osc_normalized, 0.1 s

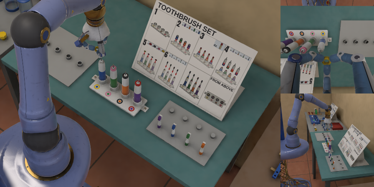R 452 109 1028, 0 1 -100, 50 86 1, 16, tips 0 -17 132, 13 7 132, -14 7 132. Base. Camera -285 -560 2186, 48 31 -82, 58 -81 4

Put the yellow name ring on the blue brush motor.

[-0.003, -0.018, -0.029, 0.000, 0.000, 0.000, 0.98, 0.000, 0.000, 0.000, 0.000, 0.000, 0.000, 0.000, 0.000, 0.000, 0.000, 0.000, 0.000]
